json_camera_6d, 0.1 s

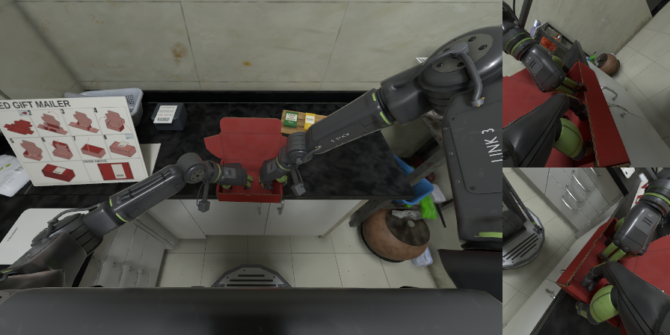R 91 60 672, 34 40 85, -94 17 29, 25, tips 16 28 124, 24 68 125, 6 67 124, -9 41 61, -21 40 55. L -49 68 686, 1 35 94, -99 14 -4, 40, tips 15 -20 124, 24 -75 125, 6 -75 125, -10 -40 66, -21 -39 59. Base. Head 0 55. Camera 1413, 0 -57 -82
{"right": {"position": [0.091, 0.060, 0.672], "rotation": [0.027, 0.899, -0.437, -0.940, 0.171, 0.295], "gripper": 0.025, "thumb": [0.016, 0.028, 0.124], "index": [0.024, 0.068, 0.125], "middle": [0.006, 0.067, 0.124], "ring": [-0.009, 0.041, 0.061], "little": [-0.021, 0.040, 0.055]}, "left": {"position": [-0.049, 0.068, 0.686], "rotation": [0.141, 0.928, -0.345, -0.990, 0.137, -0.038], "gripper": 0.040, "thumb": [0.015, -0.020, 0.124], "index": [0.024, -0.075, 0.125], "middle": [0.006, -0.075, 0.125], "ring": [-0.010, -0.040, 0.066], "little": [-0.021, -0.039, 0.059]}, "base": [0.000, 0.000, 0.000], "head": [0.002, 0.960]}

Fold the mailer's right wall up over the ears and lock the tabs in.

{"right": {"position": [0.096, 0.061, 0.676], "rotation": [0.030, 0.895, -0.445, -0.934, 0.184, 0.307], "gripper": 0.009, "thumb": [0.016, 0.045, 0.119], "index": [0.023, 0.062, 0.124], "middle": [0.006, 0.062, 0.122], "ring": [-0.010, 0.041, 0.060], "little": [-0.021, 0.040, 0.055]}, "left": {"position": [-0.050, 0.076, 0.695], "rotation": [0.140, 0.925, -0.354, -0.990, 0.140, -0.027], "gripper": 0.039, "thumb": [0.019, -0.021, 0.125], "index": [0.024, -0.075, 0.126], "middle": [0.006, -0.075, 0.125], "ring": [-0.010, -0.040, 0.066], "little": [-0.021, -0.039, 0.059]}, "base": [0.000, 0.000, 0.000], "head": [0.003, 0.960]}
